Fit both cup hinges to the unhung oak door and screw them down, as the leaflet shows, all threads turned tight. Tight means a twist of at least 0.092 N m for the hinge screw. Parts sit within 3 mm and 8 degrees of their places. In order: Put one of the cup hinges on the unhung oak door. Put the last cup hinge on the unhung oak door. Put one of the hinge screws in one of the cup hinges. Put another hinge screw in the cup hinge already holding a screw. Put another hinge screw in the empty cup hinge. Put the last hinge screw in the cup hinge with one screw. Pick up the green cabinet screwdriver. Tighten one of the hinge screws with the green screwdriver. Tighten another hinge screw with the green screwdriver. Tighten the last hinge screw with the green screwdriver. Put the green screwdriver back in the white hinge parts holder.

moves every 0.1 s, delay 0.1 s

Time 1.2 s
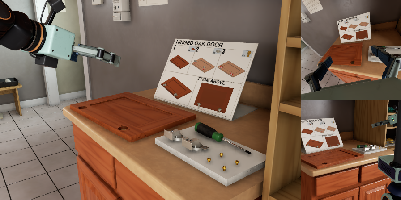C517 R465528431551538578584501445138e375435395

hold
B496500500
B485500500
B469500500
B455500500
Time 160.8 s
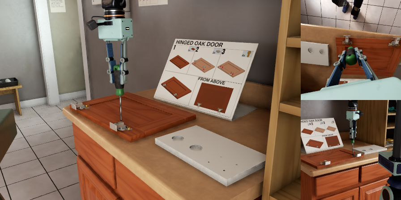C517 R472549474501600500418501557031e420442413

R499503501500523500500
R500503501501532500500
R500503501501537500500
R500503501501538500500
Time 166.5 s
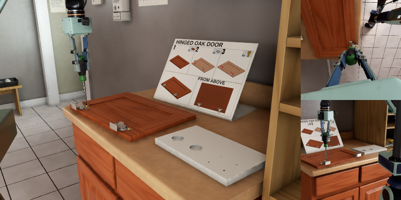C517 R429547523500600500429500430031e422453438

R500501500500557499500
R500501500500556499500
R500501500500557500500
R500501500500557500500
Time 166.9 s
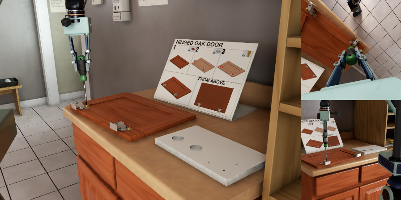C517 R429547523501600500400501507031e417452439

R499501500500557500500
R499501500500558499500
R500501500501557499500
R500501500501557500500
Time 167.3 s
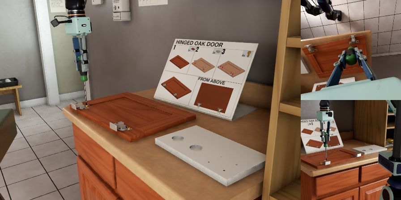C517 R429547523501600500440501580031e412451441

R500501500501558500500
R500501500500557500500
R500501499500558499500
R500501499500557499500
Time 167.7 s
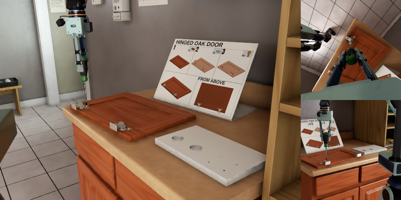C517 R430547523500600500522500598031e408451442

R500501499500553499500
R500501500500533500500
hold
hold
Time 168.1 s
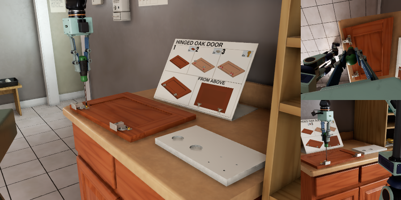C517 R430547523500600500574499567031e404451442

hold
R499496499
R499492499500496501500
R500493500499477501500
R502497500499455501500
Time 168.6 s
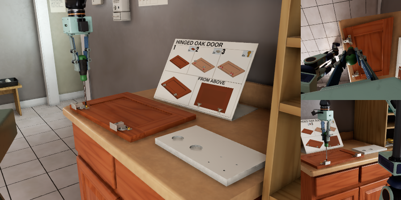C517 R429545523500600500573500569031e404451442

R501500500499445501500
R500500500500443501500
R500499500500443501500
R500500500500444501500
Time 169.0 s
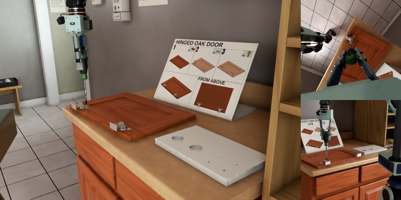C517 R429545523500600500506500600031e408451441

R500500500499443502500
R500500499499442501500
R501500500500443501500
R500500500500443501500
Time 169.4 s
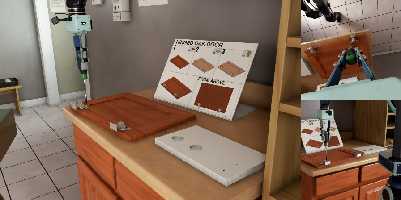C517 R430545522500600500429500571031e413451440

R500499500499442501500
R500500500499442501500
R500500499499443501500
R501500499499443501500
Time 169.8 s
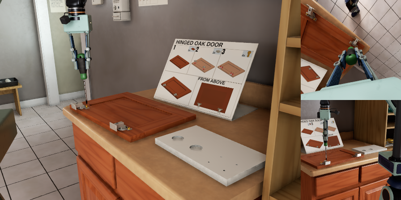C517 R430545522500600500400500493031e418452438

R500500500499443501500
R500500500500442501500
R500500500500443501500
R500499500499443501500
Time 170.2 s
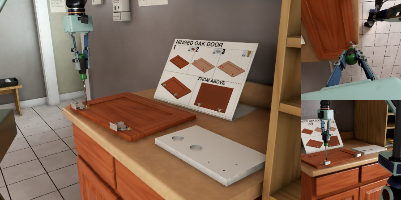C517 R430545522500600500440500420031e423453437

R500500500499443501500
R500500500499442501500
R500500499499443501500
R501499500500447501500
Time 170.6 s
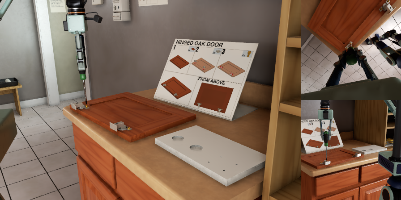C517 R430545522500600500521500402031e428455436

R500500500500467501500
R500501500500488501500
hold
hold
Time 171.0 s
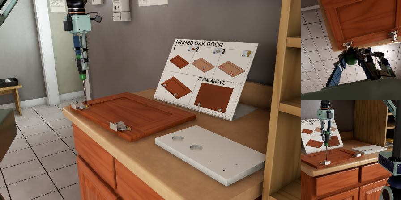C517 R430545522500600500567500425031e432456436

hold
R500504500
R500508499500504500500
R499507499500523499500
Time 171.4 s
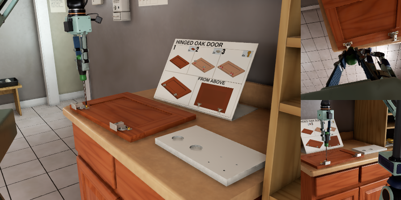C517 R430546522500600500566500425031e432456436

R499503499500545499500
R498503500500556499500
R498503500500557499500
R498502500500558499500
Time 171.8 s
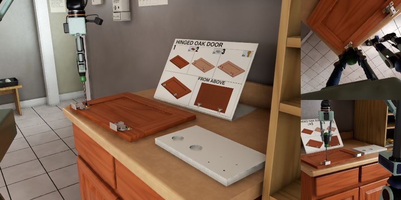C517 R429547522500600500507500400031e428455437

R498502500500558499500
R499502500501558500500
R499502500501558500500
R498502501500558500500
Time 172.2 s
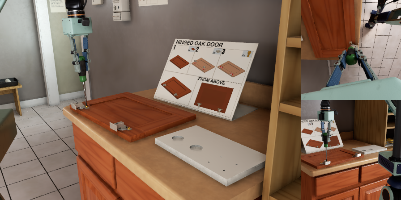C517 R429547522500600501429500430031e422453437

R498502501500557499500
R498502501500558499500
R499502501501558500500
R500502501501558500500
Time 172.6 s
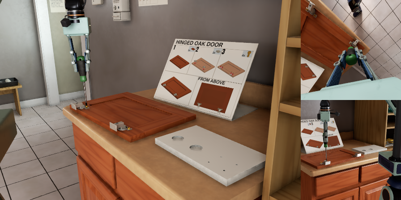C517 R429547522501600500400501507031e417452439

R499502501501558500500
R499502501501557500500
R499502501501557500500
R500502501501558500500
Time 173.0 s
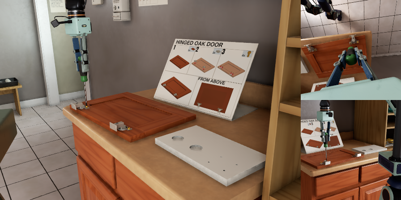C517 R429547523501600500440500580031e412451440

R500502501501558500500
R500502500501559499500
R500502500501559499500
R500502500501557499500
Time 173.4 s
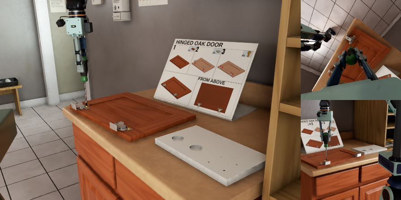C517 R430547523500600500521500598031e408451442

R500502500500554499500
R500502500500534500500
R500502500500513500500
hold
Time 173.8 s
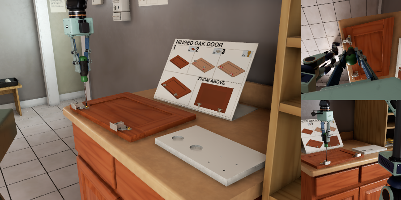C517 R430547523500600500574500567031e405452443

hold
R500497499
R500492499500496500500
R500492499500476501500
R500497500500455501500
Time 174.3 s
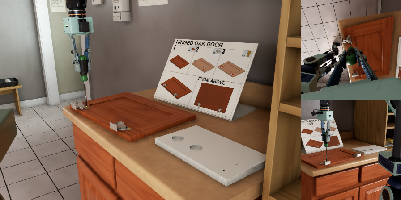C517 R430546523500600500573500569031e404451442

R500500501500446501500
R500500500499444501500
R500499499499444501500
R500500500499442501500
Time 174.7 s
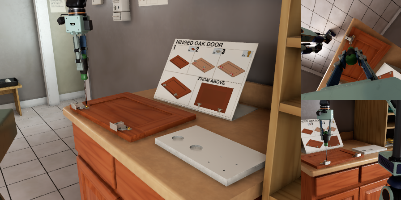C517 R430545523500600500507500600031e408451441

R500500500500442502500
R500500500500442502500
R500500499499443501500
R500500499499443501500
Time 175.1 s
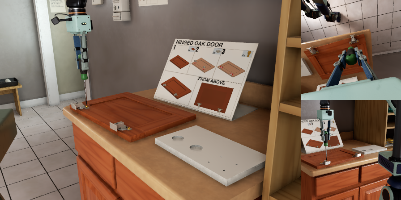C517 R430545523499600500429499571031e413451440

R500500500499443501500
R500500500500442501500
R499500500500443501500
R499500499499443501500
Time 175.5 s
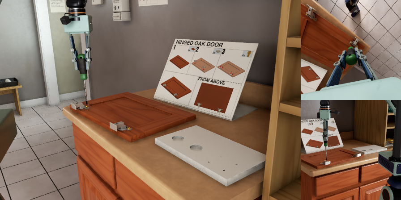C517 R430545522500600500400500493031e417452439

R500500500499442501500
R500499500499442501500
R500499500500443501500
R500500500500443501500e509502498
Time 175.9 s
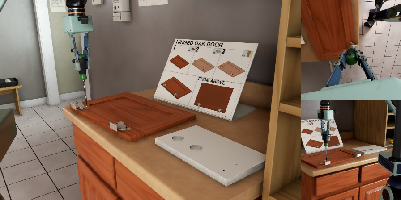C517 R429545522500600500440500420031e422453438

R500500500499443501500
R500500500499443501500
R500500500499443501500
R500500499500447501500
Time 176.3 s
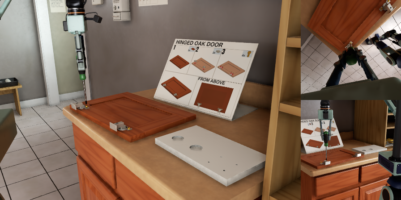C517 R429545522500600500522500402031e427454437

R500500500500466501500
hold
hold
R500500500500500500500
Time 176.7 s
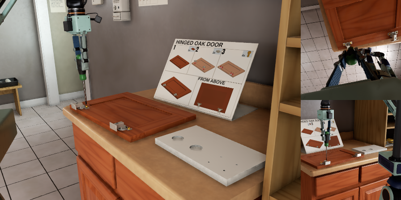C517 R429545522500600500567500425031e431456436

hold
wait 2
R500504500
R500509500500504500500
R499508499500523500500
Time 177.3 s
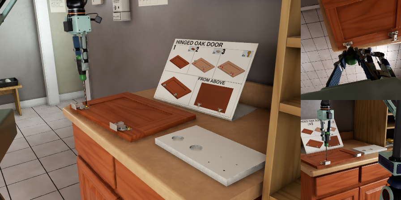C517 R429546522500600500567500425031e431456436

R499503499501545499500
R498503499500556499500
R498503500500557499500
R498503500500557499500
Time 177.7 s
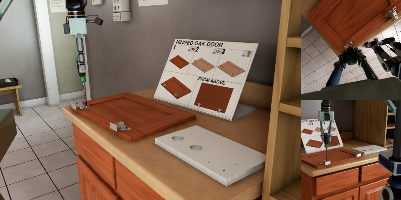C517 R429547522500600500518500402031e427454437

R499503500500559499500
R499503500500558500500
R499503500500558500500
R498503500500558499500
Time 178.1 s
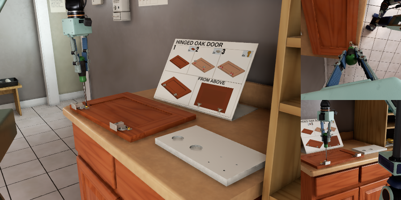C517 R429547522500600500437500422031e421453438

R498503501500557499500
R499503501500557500500
R499503500501558500500
R499503500501558500500
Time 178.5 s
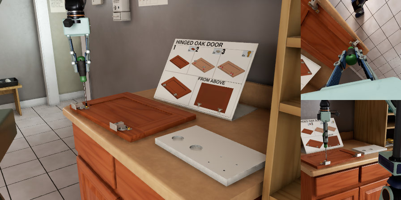C517 R429547523501600500400501496031e416452440

R499503501501558500500
R499503501501558500500
R499503501501558500500
R500502501501557500500
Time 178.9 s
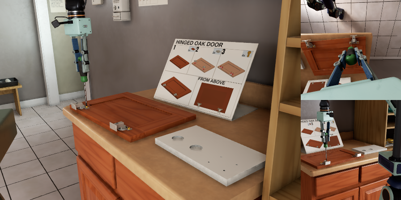C517 R429548523501600500432501573031e411451441

R500502501501555500500
R500502500501542500500
R499502500501528500500
R499502500501521500500
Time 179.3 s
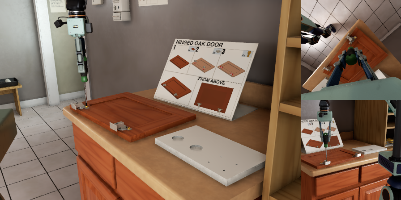C517 R430548523500600499501501600031e408452442

R499502500501519500500
R500502500501519500500
R500502500500522500500
R500502500500536500500
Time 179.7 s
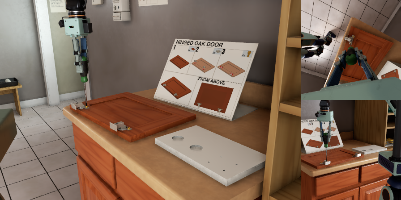C517 R430548523500600500530500595031e406451442

R500502500501546499500
R500502500501533499500
R499502500500512500500
hold
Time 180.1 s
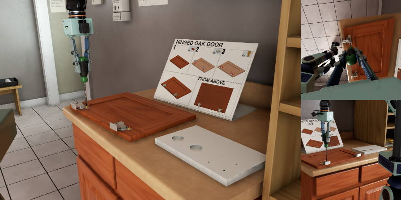C517 R430548523500600500573500568031e404451443

hold
R500497500
R500493500500496500500
R500493500500477501500
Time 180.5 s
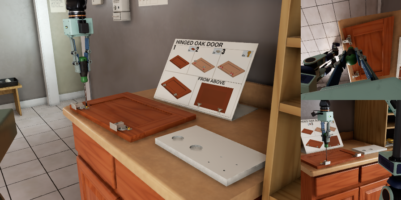C517 R430547523500600500574500567031e404451443

R499497500499455501500
R500499500499445501500
R500500500500444501500
R500500499500444502500
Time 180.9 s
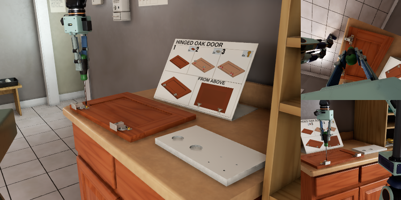C517 R430546523500600500527500596031e407451442

R500500499499443502500
R500500500499443501500
R500500500500443501500
R500500499500442501500
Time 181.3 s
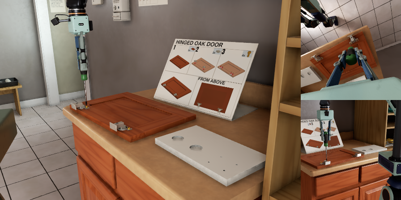C517 R430546523500600500446500584031e411451440

R500499499499443501500
R500500500499443501500
R500500500500443501500
R500500500500443501500
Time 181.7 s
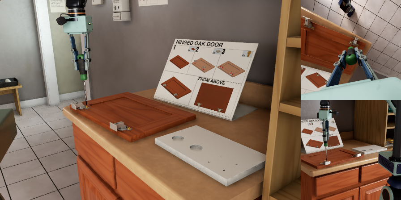C517 R429546522500600500401500514031e416451439

R500499500499443501500
R500500500499443501500
R501500500499443501500
R500500499500444501500
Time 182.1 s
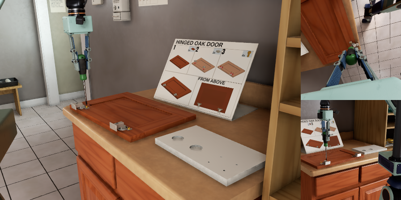C517 R429546522500600500425500434031e421452438

R500500500500444501500e509502497
R500500499499443501500
R499499500499443501500
R500500500500443501500
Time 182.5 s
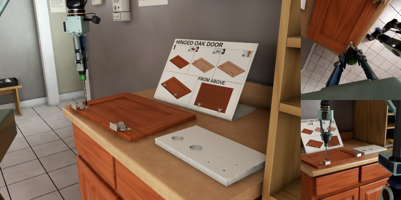C517 R429546522500600500500500400031e425454437

R500500500500447501500
R500500500500467501500
R500500500
R500500500500498500500
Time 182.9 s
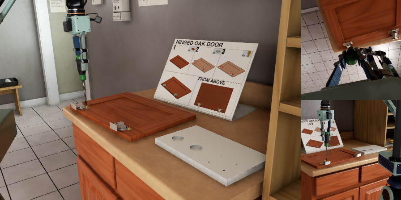C517 R429546522500600500565500424031e430455436

hold
hold
R500505499
R500510499500504500500
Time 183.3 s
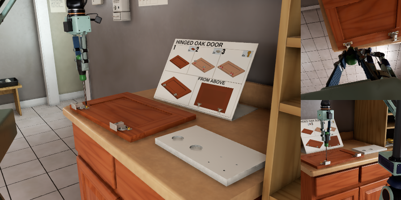C517 R429546522500600500567500426031e430455436

R500508499500524500500
R499503499500545499500
R499503500500555499500
R499503500500557499500
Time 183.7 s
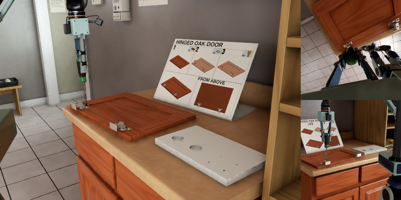C517 R429548522500600501538500407031e428455437

R499503500500559500500
R499503500500559500500
R499503500500558499500
R498503500500558499500
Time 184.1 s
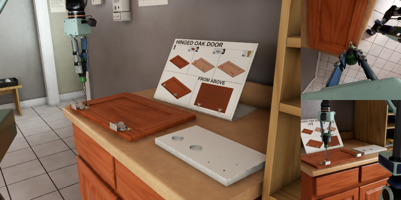C517 R429548522500600500456500410031e422453438

R499503500500558500500
R499503500500558500500
R499503501500557500500
R499503501500558500500
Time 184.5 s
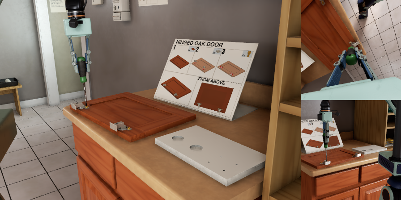C517 R429548522500600501403500475031e417452439

R499503501500558500500
R499503500500558500500
R499503500501558500500
R500503500501558500500
